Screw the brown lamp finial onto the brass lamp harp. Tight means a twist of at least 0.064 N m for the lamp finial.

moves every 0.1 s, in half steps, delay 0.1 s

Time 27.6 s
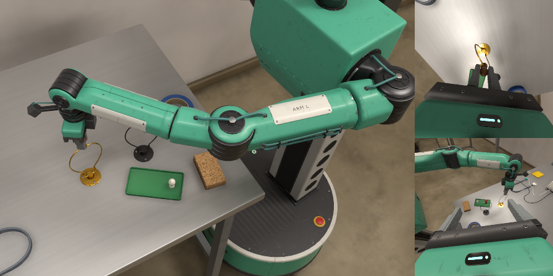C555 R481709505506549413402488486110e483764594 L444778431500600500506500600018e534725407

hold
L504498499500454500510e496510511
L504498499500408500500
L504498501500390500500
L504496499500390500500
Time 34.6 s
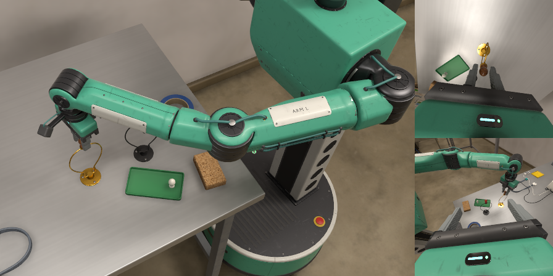C555 R480709505506549413402488486110e483764594 L444778431500600500425500566028e534726407

L504498499500390500500
L504498501500390500500
L504498501500390500500
L504498499500392500500
L504498499500390500500
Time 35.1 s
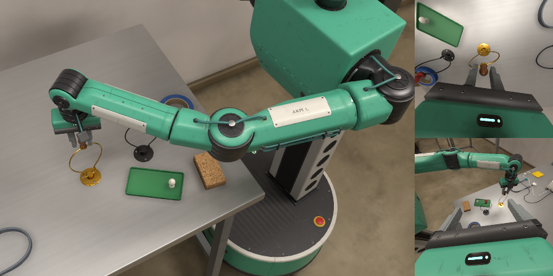C555 R480709505506549413402488486110e483764594 L444778431500600500405500470028e534727407

L504498499500390500500
L504498499500390500500e499508510
L504498499499390502500
L504498499500390500500
L504498499500392500500
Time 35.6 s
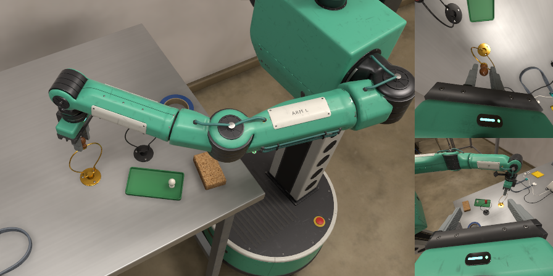C555 R480709505506549413402488486110e483764594 L444778431500600500476500403028e534728407

L504496501500392500500
L504496499500390500500
L504498499500390500500
L504498499500390500500
L504498499500390500500e496508511
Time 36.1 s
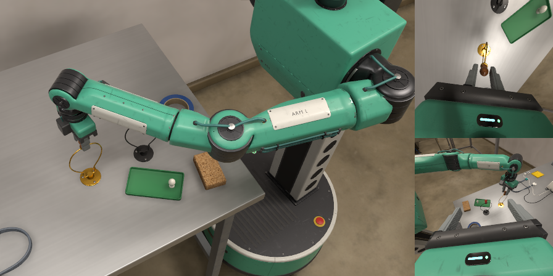C555 R480709505506549413402488486110e483764594 L444778431500600500569500428028e534729407

L504498499500390500500
L506498502500390500500
L504498499498390499500
L504498499500390500500
L504498499500390500500
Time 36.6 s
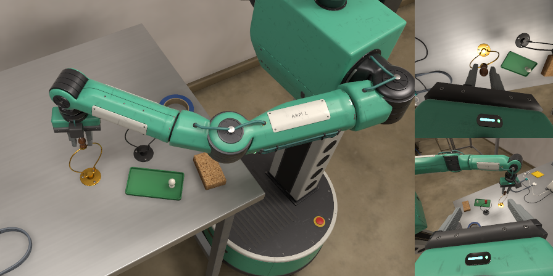C555 R480709505506549413402488486110e483764594 L444778431500600500598500522028e534730408

L504498499500396500500
L504498499500422500500e498508512
L504498499500460500486
L504498499500526500500
L504498501500582500500
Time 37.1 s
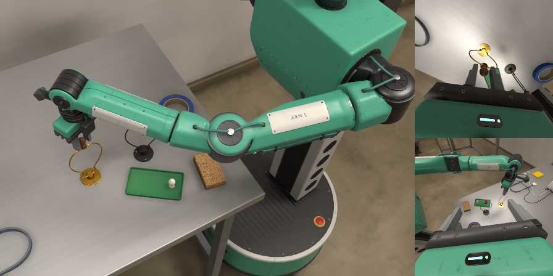C555 R480709505506549413402488486110e483764594 L444778431500600500555500584020e534732408

L504498499500608500500
L504498499500612500500
L504498499500612500495
L504498499500612500500
L504498499500612500500
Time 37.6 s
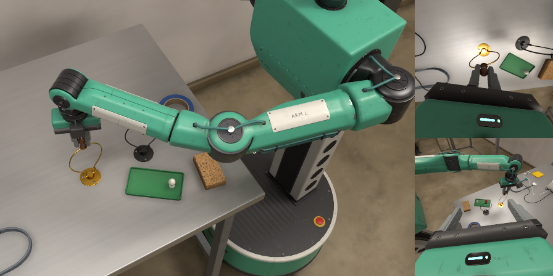C555 R480709505506549413402488486110e483764594 L444778431500600499600500508018e534730408

L504498499500612500500
L504498499500612500500
L504498499500612500500
L504498499500612500500
L504498499500612500500
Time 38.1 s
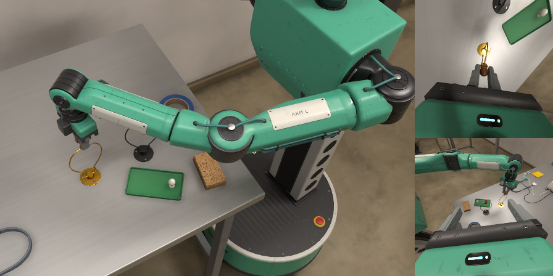C555 R480709505506549413402488486110e483764594 L444778431500600500557500418018e534729407

L504498499500612500500
L504498499500612500500
L504498499500612500500e496506511
L504498499500612500500
L504498499500612500500
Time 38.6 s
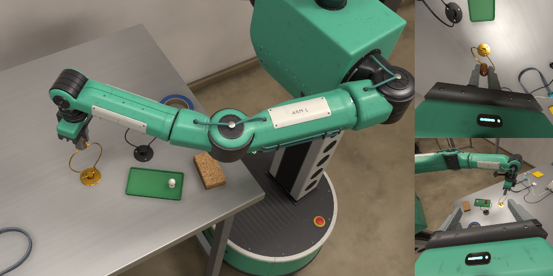C555 R480709505506549413402488486110e483764594 L444778431500600500458500409018e534728407

L504498499500612500500
L504498499500612500500
L504498499500612500500
L504498499500612500500
L504498499500612500500
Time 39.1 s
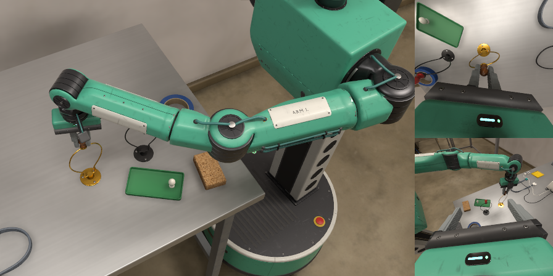C555 R481709505506549413402488486110e483764594 L444778431500600500400500490018e534727407

L504498499500612500500
L504498499500612500500
L504498499500612500500
L504498499500612500500
L504498499500612500500
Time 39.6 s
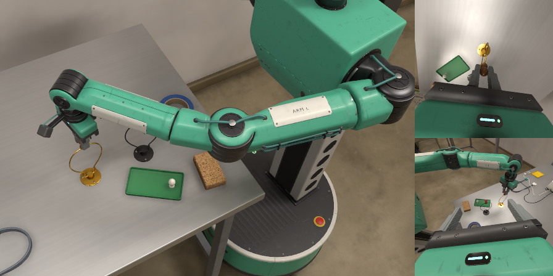C555 R480709505506549413402488486110e483764594 L444778431500600500441500581018e534726406

L504498501500604500500
L504498501500566500500
hold
hold
hold
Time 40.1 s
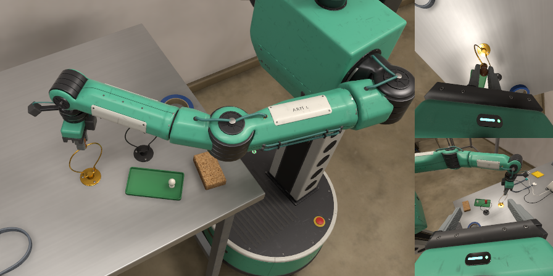C555 R481709505506549413402488486110e483764594 L444778431500600500508500600018e534725407

hold
L504498499500456500510
L504498499500410500500
L504498499500392500500
L504496499502390501500
L504496499502390501500e495510509
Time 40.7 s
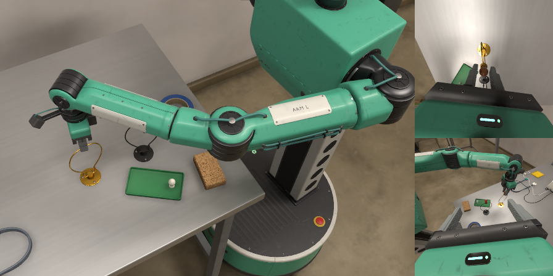C555 R480709505506549413402488486110e483764594 L444778431500600500457500590028e534725407

L504498499500390500500
L504500501500392500500
L504498499500392500500
L504498499500390500500
L504498499500390500500
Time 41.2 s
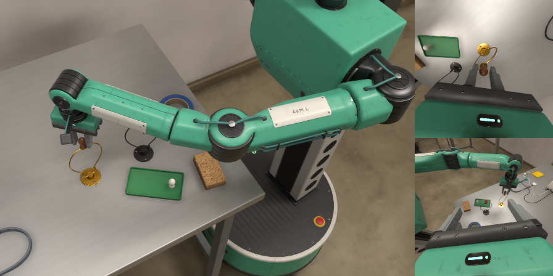C555 R480709505506549413402488486110e483764594 L444778431500600500401500511028e534727407

L504498499500390500500
L504498499500390500500
L504498499500390500500
L504498499500392500500
L504498499500392500500e496512511
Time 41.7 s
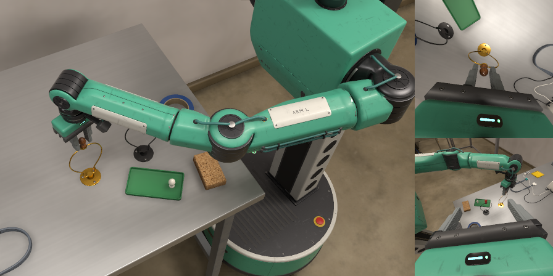C555 R480709505506549413402488486110e483764594 L444778431500600500439500421028e534727407

L504498499500390500500
L504498499500390500500
L503496499498390499500
L504498499498390499500
L504496501500390500500
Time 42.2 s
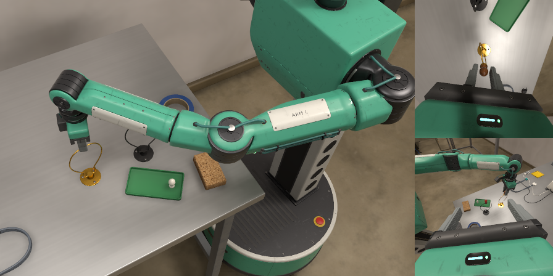C555 R480709505506549413402488486110e483764594 L444778431500600500535500406028e534729408

L504498499499390502500
L504498499500390500500
L504498499500390500500
L504498499500390500500
L504498499500392500500
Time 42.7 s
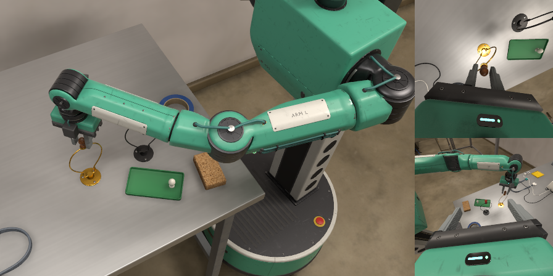C555 R480709505506549413402488486110e483764594 L444778431500600500598500481028e534730408

L504498499500392500500
L504498501500390500500
L504498501500396500500e498508514
L504498499500422500500
L504498499500460500486
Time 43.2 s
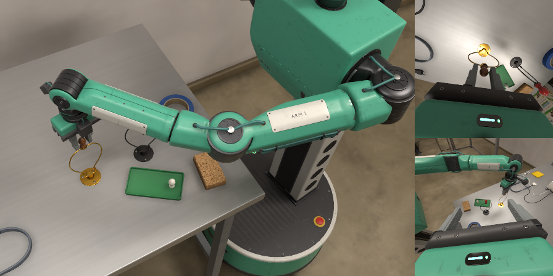C555 R480709505506549413402488486110e483764594 L444778431500600500569500572028e534731408

L504496499500524500500
L504496499500582500500
L504498499500608500500
L504496499500612500500
L504496499500612500495
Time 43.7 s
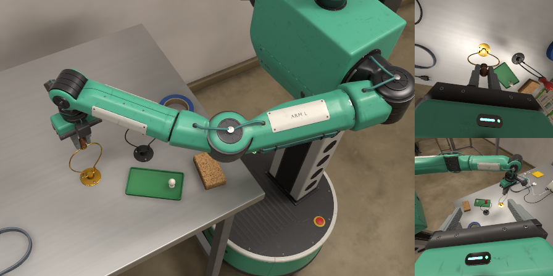C555 R481709505506549413402488486110e483764594 L444778431500600500588500548018e534731408

L504496499500612500500
L504496499502612501500
L503496499502612501500
L503496499499612502500
L503496499499612502500
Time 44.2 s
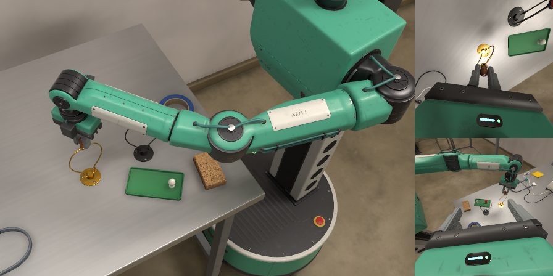C555 R481709505506549413402488486110e483764594 L444778431501600500585500448018e534729408

L503496499499612502500
L503496499499612502500
L503496499500612500500
L503496499500612500500
L502496501499612502500e497502508
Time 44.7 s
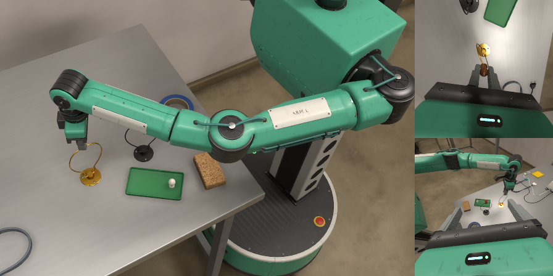C555 R481709505506549413402488486110e483764594 L444779431500600500498500400018e534728407

L502496501501612503500
L502498501502612501500
L504498501500612500500
L504496501500612500500
L504496501500612500500
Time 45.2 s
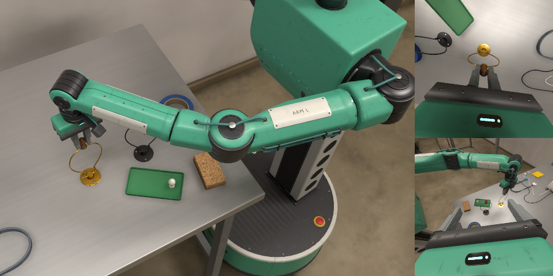C555 R481709505506549413402488486110e483764594 L444779431500600500413500451018e534727407

L504496501500612500500
L504496501500612500500
L504496501500612500500
L504496501500612500500
L504496501500612500500
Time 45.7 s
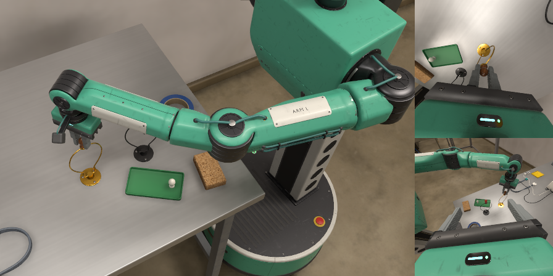C555 R480709505506549413402488486110e483764594 L444779431500600500414500550018e534726407

L504496501500612500500
L504496501500612500500
L504496499500604500500
L504496499500566500500
hold
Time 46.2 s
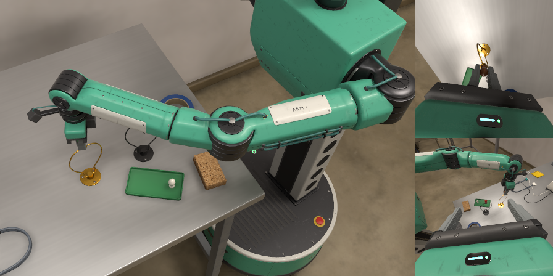C555 R480709505506549413402488486110e483764594 L444779431500600500497500600018e534725407

L504496499499504502500
hold
hold
hold
hold
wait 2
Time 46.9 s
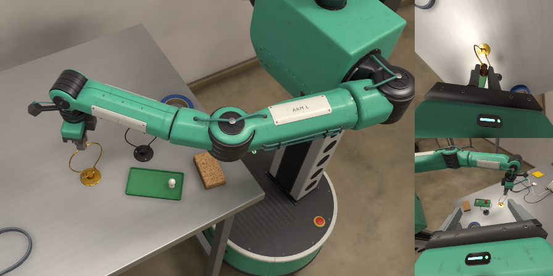C555 R480709505506549413402488486110e483764594 L444779431500600500508500600018e534725406

hold
L504496499500454500510
L504496499500410500500e493508515
L504496499500392500500
L504498501502390501500
L504498499500390500500
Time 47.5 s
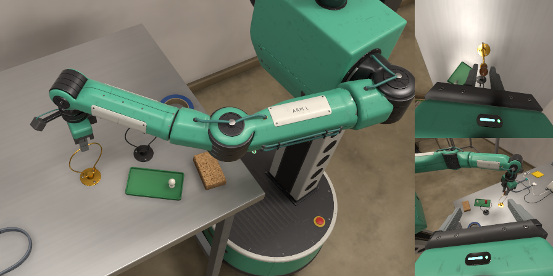C555 R481709505506549413402488486110e483764594 L444778431500600500448500586028e534726407

L504498499500390500500
L504498499500390500500
L504496499500390500500
L504496499500390500500
L504498501500390500500
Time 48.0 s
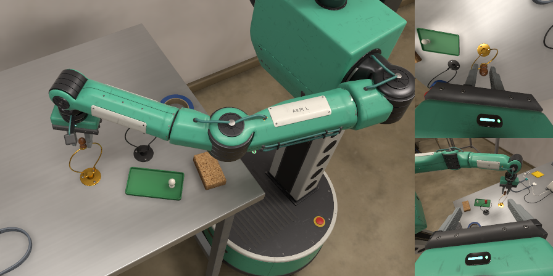C555 R480709505506549413402488486110e483764594 L444778431500600500400500501028e534726407

L504498499500390500500
L504498499499390502500
L504498499499392502500e501512504
L504498499500392500500
L504498501502390501500
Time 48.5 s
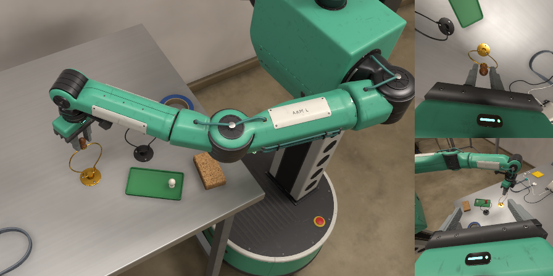C555 R481709505506549413402488486110e483764594 L444778431500600500447500415028e534728407

L504496501500390500500
L504498499500390500500
L504498499500390500500
L505498497500390500500
L504498499500392500500
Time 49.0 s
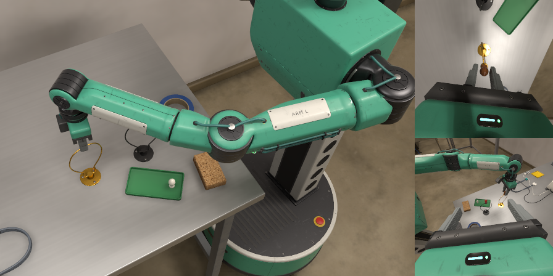C555 R480709505506549413402488486110e483764594 L444778431500600500545500411028e534729407

L504498499500392500500
L504498501500390500500
L504498499500390500500
L504498499500390500500e496510513
L504498499500390500500
